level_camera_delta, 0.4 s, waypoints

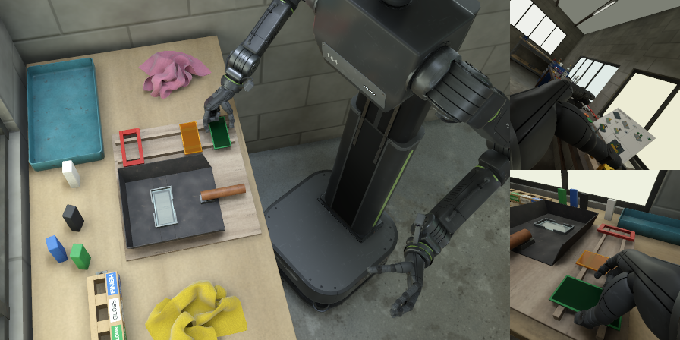R -74 1295 902, 12 85 -52, -97 0 -23, 38, tips 12 5 105, 12 74 105, 5 37 62, -8 34 55, -18 33 50. L 294 1102 362, -94 -1 -34, -33 26 91, 81, tips 13 10 103, 18 -89 104, 3 -89 105, -11 -90 102, -24 -88 86. Base. Camera 1344, 2 86 51, 100 -2 0

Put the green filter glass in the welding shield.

R500517500500501500499t500500500i500500500m500500500r500500500l499500499 L500500500 B500500500
